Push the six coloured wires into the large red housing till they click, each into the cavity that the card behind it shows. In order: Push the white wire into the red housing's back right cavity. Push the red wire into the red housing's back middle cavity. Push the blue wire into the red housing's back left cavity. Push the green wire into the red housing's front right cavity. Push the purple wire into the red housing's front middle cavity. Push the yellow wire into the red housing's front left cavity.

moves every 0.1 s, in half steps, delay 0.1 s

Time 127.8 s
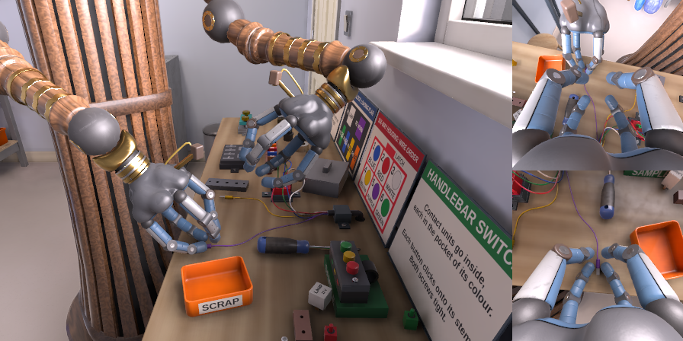C525 R474607398561579504449543426022t500480679i521500679m500521679r478500679e352516454 L500577415427567484439448559051t500536679i536500679m500464679r464500679e478513500

R498506501t500505500i494500499m500495500r506500500
R498504501t500505500i494500499m500495500r505500500
R498504501t500505500i494500500m500495500r505500500
R498504501t500505500i495500500m499495500r506501500
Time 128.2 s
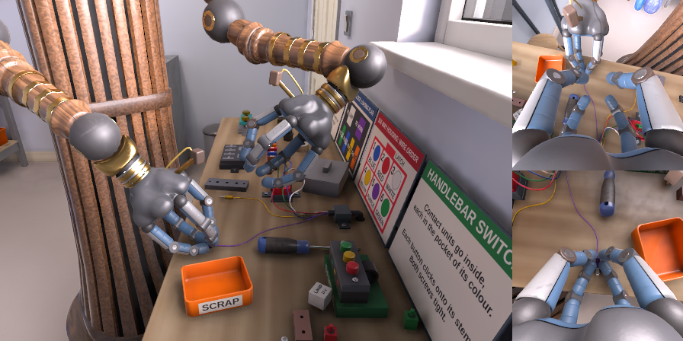C525 R474609398561579504449543426010t500486679i514500679m501515679r485499679e352516454 L500577415427567484439448559051t500536679i536500679m500464679r464500679e478513500

Rt500505500i495500500m499494500r506501500
R501504502t500506499i493500499m498494499r506502499
Rt500506499m498493499r507502499
Rt500506497i492500496m498493496r507502496
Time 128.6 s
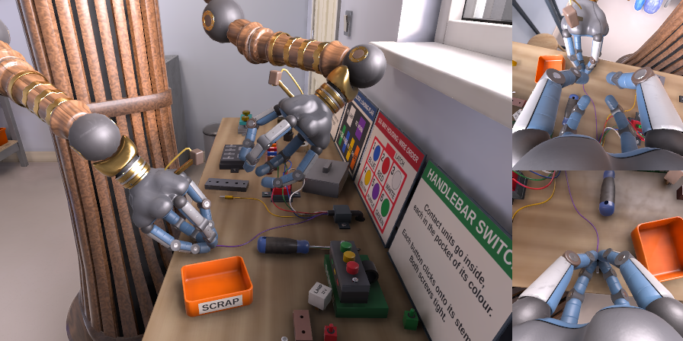C525 R474609398561579504449543426005t500489681i512500681m502513681r488498681e352516453 L500577415427567484439448559051t500536679i536500679m500464679r464500679e479513500

Rt500507496i490500495m498491495r510502495
Rt500508496m498491495
R499502503r509503496
R499500503t500507496i491500495
R499498503
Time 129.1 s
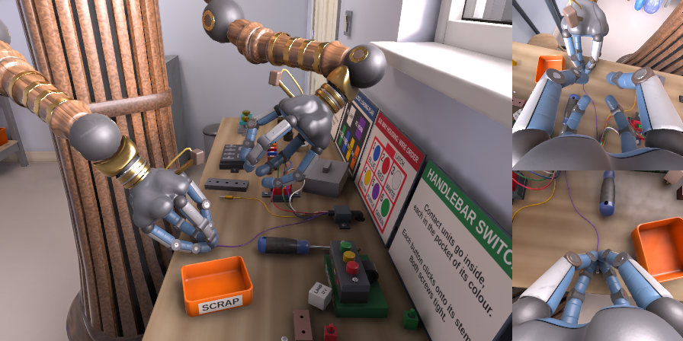C525 R474609398561579504449544426004t500489681i511500681m502513681r488498681e352516454 L500577415427567484439448559051t500536679i536500679m500464679r464500679e479513500

R498494501
R498488501m498491495r509502495
R499482503r509502495 L496500500
R501472502501494497500m498491495 L486508496488496499500
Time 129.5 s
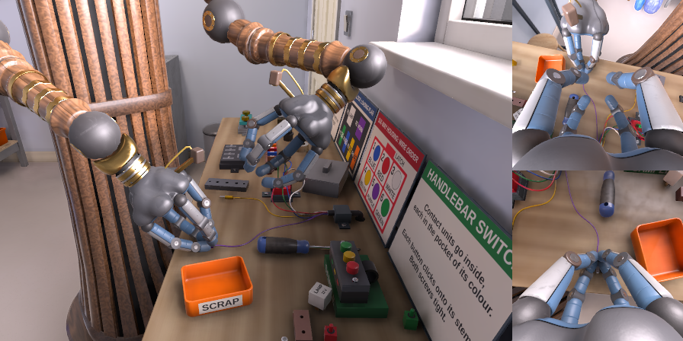C525 R474607398561579504449543426004t500489680i511500681m502513681r487499681e351516454 L500577415427567484439448559051t500536679i536500679m500464679r464500679e478513500

R501464502501488497500t500506497i492500496e500500491 L476518490475492500500
R501456502500480496500m497491496 L470522491470490500500
R503454505501474493500t500505497 L469522489469490501500
R502456504503476494500r508503495 L470524487466488500500
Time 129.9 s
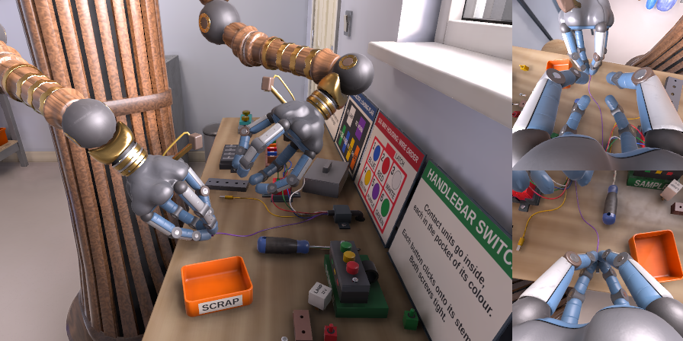C525 R474599399563577511459545421004t500489680i511500681m501513681r487499681e351516453 L495581412428562469436458564051t500536679i536500679m500464679r465500679e473515508

R500462504503478496500m497491495 L472524486469488501500
R499468503500482496500i493500496 L474520489478492501500
R499476503500486496500t500505497 L480516493
R497488504502492499500i493501496 L488508495
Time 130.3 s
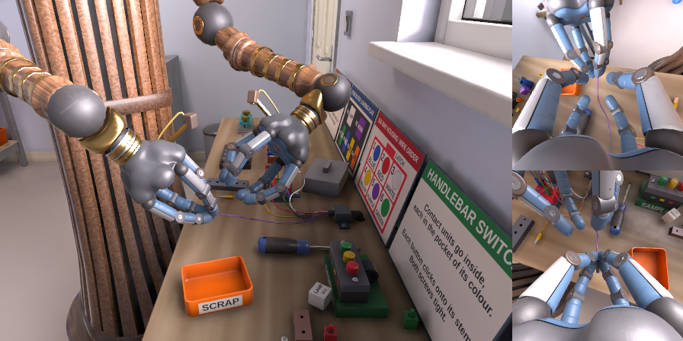C525 R474591400563575521473546416004t500489680i511500681m501513681r487499680e353516452 L489586409430554453432470567052t500536679i536500679m500464679r464500679e470516514

R498496501m497492496 L495502498
Rr508503496
Rt500504497 L499498503
Rm497492495
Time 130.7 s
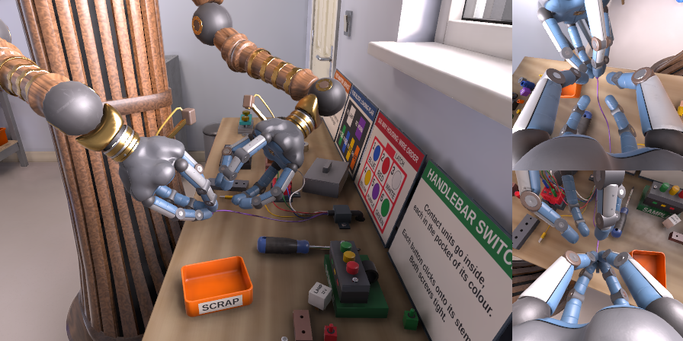C525 R474590400562575523475547415004t500489680i511501680m501513681r487499680e354516451 L488587408430554453432471567052t500536679i536500679m500464679r464500679e469516514

Ri494501496
L497504499498500501500t500495500i495500500m500504500r504500500
Rm497492496 L494514494
L494522489497500499500t500495500i495500500m500504500r504500500
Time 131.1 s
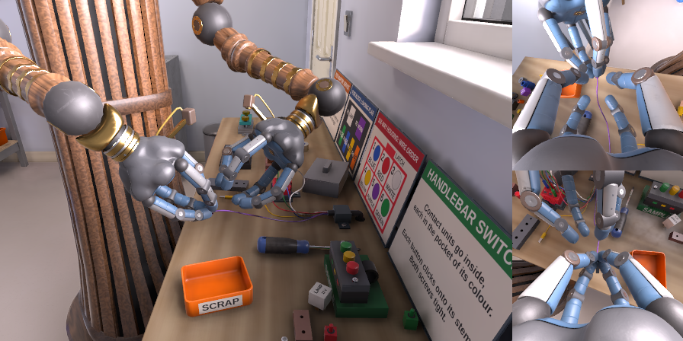C525 R474590400562575523475547415005t500489679i511501680m501513680r487499680e354516451 L488588408430554453432471567047t500533679i533500679m500466679r466500679e470516513

L491526487t500495500i495500500m500505500r505500500
L492526489t500495500i495500500
L493520492t500495500i495500500m500505500r505500500
L495512496t500495500i494500500m500505500r505500500
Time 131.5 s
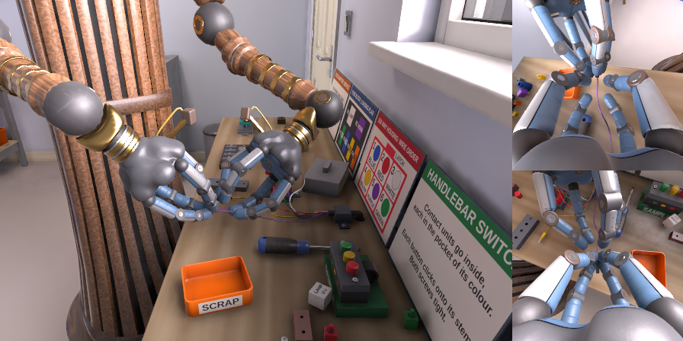C525 R474590400562575523475547416005t500489679i511501680m501514681r487499680e354516451 L486594405430553452432471568036t500527679i528500679m500471679r471500679e471515510

L496506497t500495500i494500500m500505500r505500500
L499502498t500495500i494500500m500505500r505500500
Lt500495500i494500500m500505500r505500500
Lt500495500i494500500m500505500r505500500
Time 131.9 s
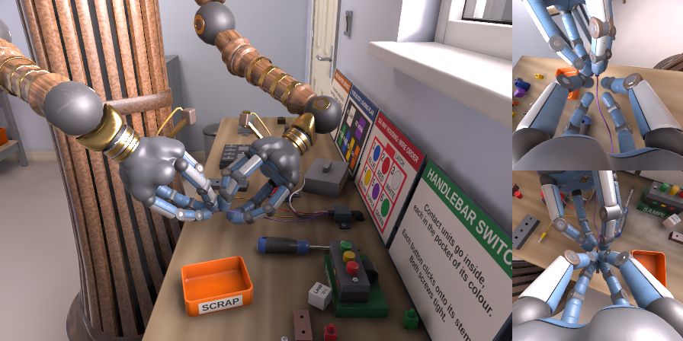C525 R474590400563575523475547415005t500489679i511501680m501514681r487499680e354516451 L486595404430553452432472568024t500520679i521500679m500477679r477500679e472515509

Lt500495500i494500500m500505500r505500500
Rt500503498i495501497 Lt500495500i494500499m500505500r505500500
Lt500495500i493500499m500506500r506500500
Rm497492496 Lt500495500i494500500m500506500r506500500
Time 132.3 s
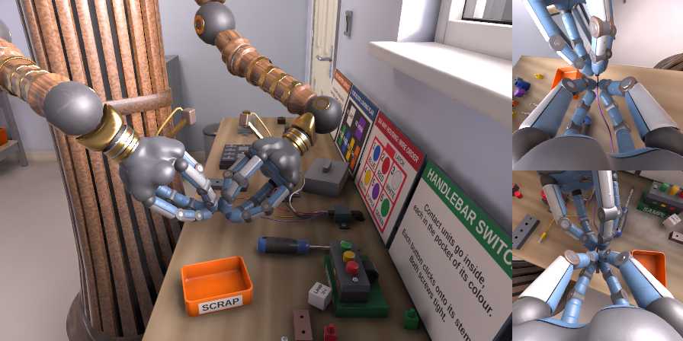C525 R474590400562575523475547416005t500489679i511501680m501514681r487499680e354516451 L486595404430553452432472567012t500514679i514500679m500482679r483500679e472515509

Lt500495500i495500500m500506500r506500500
Lt500494499i493501500m500506499r506500499
Lt500493499i492501500m500507499r507500499
Lt500492499i491501499m500508499r508500500
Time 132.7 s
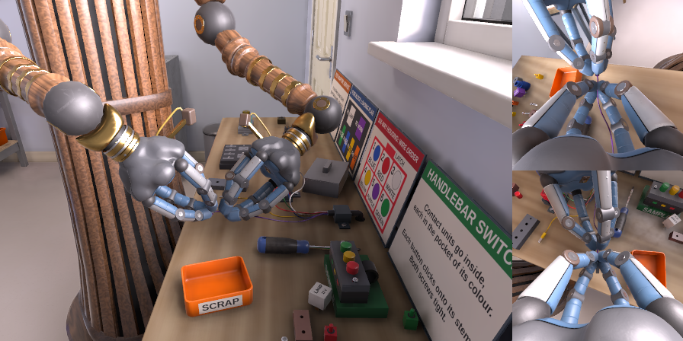C525 R474590400562575523475547416005t500489679i511501680m501514681r487499680e354516451 L486595404430553452432472567004t500510680i510499681m500487680r488500680e472515509

Lt500491499m501510500r510500500
Lm501512498r511500498
Lt500487493i483501492m500517489r517500491
Rt500502498i496502497m497493496r507503496 Lt500486492i481502490m500515490r519500489
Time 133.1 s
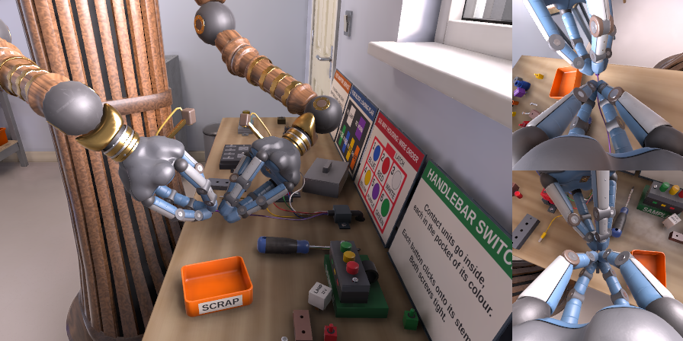C525 R474590400562575523475547415005t500489679i511501680m501514681r487499680e354516451 L486595404430553452432472567002t500509683i511499684m500488685r489500684e472515509

Rt500495499i504502499m497501497r499503498 Lt500493495i487501493m500512490r512500492
Rt500484500i515501500m497512498r488503499 Lt500500496i499502496m500504494r502501495
Rt500479502i519501501m497516499r483502500 Lt500503497i506502498m501501496r498502497
Rt500486501i516500501r485500500 Lt500503498i506502499r498502497
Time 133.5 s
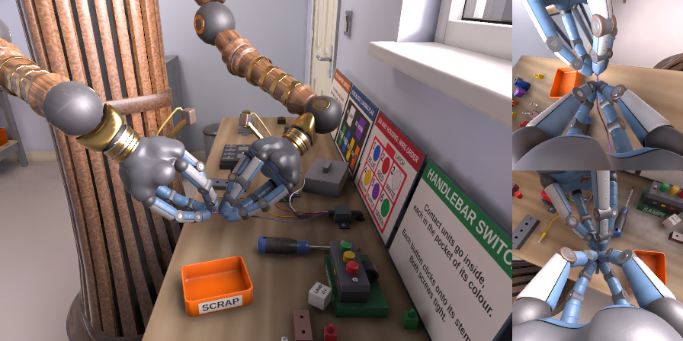C525 R474590400562575523475547415021t500479678i519502679m498519678r482502679e354516451 L486595404430553452432472567004t500510681i511498682m500486681r488499681e472515509

Rt500495500i508499500m501507501r492499500 Li501501497m500502497r499502497
Rt500501499i502499500r498499500 Lm500501499r501501498
Rm501500500 Lr501500499
Ri499499500
